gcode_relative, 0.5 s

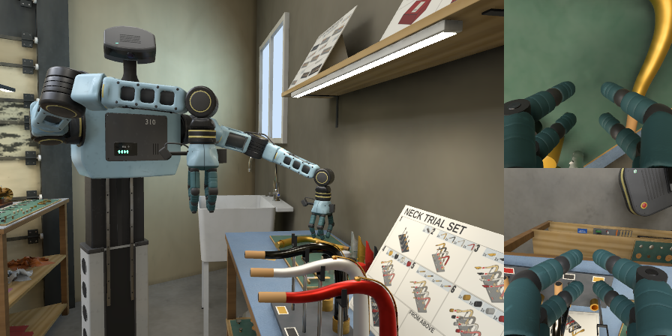R 545 -20 286, 0 0 -100, -91 41 0, 9, tips 19 -13 131, 19 12 131, -19 13 131, -19 -13 131. L 295 650 73, -2 -3 -100, -23 97 -3, 24, tips 18 20 131, 19 -20 131, -19 -20 131, -19 20 131. Base. Camera 1260 -442 427, -79 61 -7, 62 79 1

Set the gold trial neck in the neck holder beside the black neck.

T1 G91 G1 X0.6 Y-0.9 Z-0.3 A0.0 B0.0 C0.0 S8.6
T2 G91 G1 X0.6 Y-0.5 Z0.3 A0.0 B0.0 C0.0 S24.4
M100 (base) -23.9 42.7 -1.8
